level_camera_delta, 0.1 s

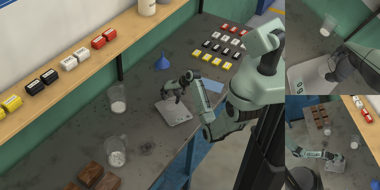R 137 1438 1416, 0 100 0, -87 1 49, 61, tips 19 15 149, 27 95 149, 5 96 150, -16 89 145. Camera 1539, -2 70 71, 100 3 0

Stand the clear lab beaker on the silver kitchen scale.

R499502499500500500485t501521497i499488498m501492498r500500500
